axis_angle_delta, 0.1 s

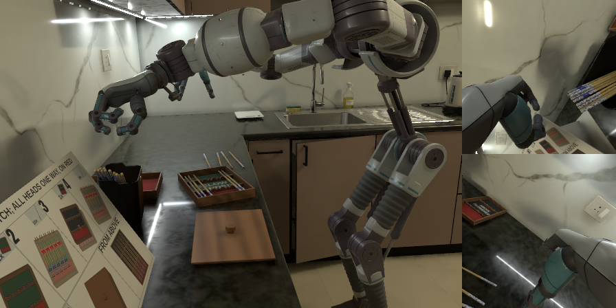R 675 -331 1067, 0 0 -100, 100 0 0, 119, tips 21 -14 152, 30 130 154, 6 130 154. L 935 461 1095, 22 67 -70, -97 13 -18, 2, tips 24 -42 133, 27 -75 135, 8 -55 93. Base. Camera 814 1361 1284, -16 -95 -28, -98 18 -4

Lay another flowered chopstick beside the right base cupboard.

right position: 0.1 -0.1 -0.1; rotation: 0.93 0.34 0.11 0.1; index: 0.0 0.0 0.0; middle: 0.0 0.0 0.0
left position: 0.7 -2.9 -2.6; rotation: 0.01 0.72 0.69 6.4; gripper: 0.2; thumb: 0.0 -0.1 0.0; index: 0.0 0.0 0.0; middle: 0.0 0.0 0.0
base: 0.0 0.0 0.0
